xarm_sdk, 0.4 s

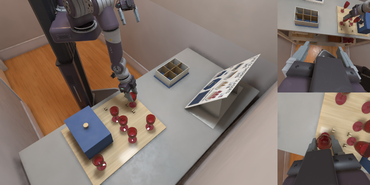R 274 -433 99, 27 -16 -95, -53 -85 0, 48. L 317 8 301, 22 -65 -73, -90 -43 11, 94. Base. Camera 226 -984 845, 9 61 -79, 99 -13 1
right.set_servo_cartesian([274.2, -432.8, 99.2, -179.7, -18.3, -32.0])
right.set_gripper_position(432)
left.set_servo_cartesian([317.2, 8.3, 300.7, 171.6, -42.4, -58.8])
left.set_gripper_position(850)
base.move(0.0, 0.0, 0.0)

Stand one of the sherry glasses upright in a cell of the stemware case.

right.set_servo_cartesian([282.7, -427.8, 127.9, -179.8, -18.2, -33.0])
right.set_gripper_position(387)
left.set_servo_cartesian([317.4, 8.0, 300.6, 171.6, -42.4, -58.8])
base.move(0.0, -0.1, 0.0)
